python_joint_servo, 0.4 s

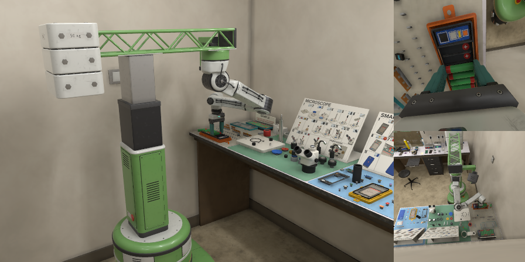R joints 6 63 -106 126 60 -94 32, 560 334 42, 0 0 -100, -100 -2 0, 64. Torso joints 399. Base. Camera -643 -1448 671, 49 83 -28, 86 -51 -3
arm.servo_j([0.097, 1.108, -1.844, 2.200, 1.043, -1.635, 0.557])
arm.gripper.move(0.064)
torso.move(0.399)
base.move(0.000, 0.000, 0.000)

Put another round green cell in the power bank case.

arm.servo_j([0.098, 1.105, -1.849, 2.196, 1.038, -1.632, 0.555])
arm.gripper.move(0.079)
